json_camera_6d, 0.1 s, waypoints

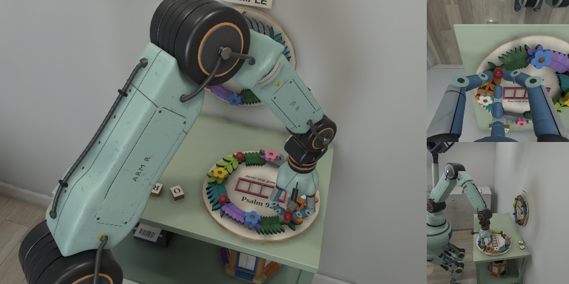R 181 158 950, -3 74 67, -68 -51 53, 22, tips 0 -19 146, 16 10 146, -18 10 146. Base. Camera 812, 4 -74 -67
{"arm": {"position": [0.181, 0.158, 0.950], "rotation": [-0.734, 0.439, -0.519, -0.679, -0.507, 0.531], "gripper": 0.022, "thumb": [0.000, -0.019, 0.146], "index": [0.016, 0.010, 0.146], "middle": [-0.018, 0.010, 0.146]}, "base": [0.000, 0.000, 0.000]}

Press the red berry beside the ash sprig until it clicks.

{"arm": {"position": [0.181, 0.158, 0.950], "rotation": [-0.734, 0.440, -0.518, -0.679, -0.511, 0.527], "gripper": 0.013, "thumb": [0.000, -0.013, 0.146], "index": [0.011, 0.006, 0.146], "middle": [-0.015, 0.009, 0.146]}, "base": [0.000, 0.000, 0.000]}
